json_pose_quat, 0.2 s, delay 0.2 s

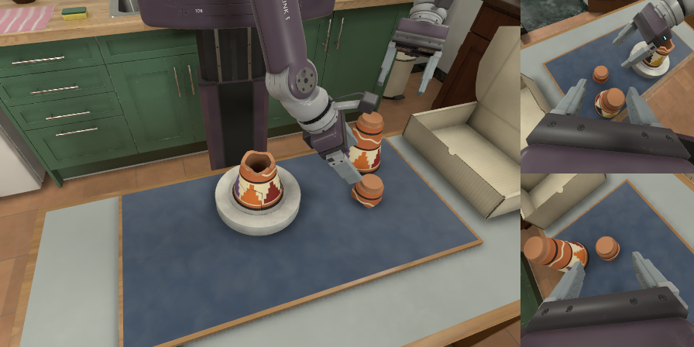R 424 165 140, 9 61 -79, 95 -30 -12, 84. L 320 299 234, 56 -45 -70, -62 -79 1, 70. Camera 824 -108 561, -68 15 -72, 20 98 1
{"right": {"position": [0.424, 0.165, 0.140], "rotation": [0.233, -0.773, -0.546, -0.224], "gripper": 0.084}, "left": {"position": [0.320, 0.299, 0.234], "rotation": [0.132, 0.870, -0.300, 0.367], "gripper": 0.070}}

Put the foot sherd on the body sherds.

{"right": {"position": [0.431, 0.210, 0.114], "rotation": [0.299, -0.645, -0.638, -0.296]}, "left": {"rotation": [0.132, 0.870, -0.300, 0.368]}}
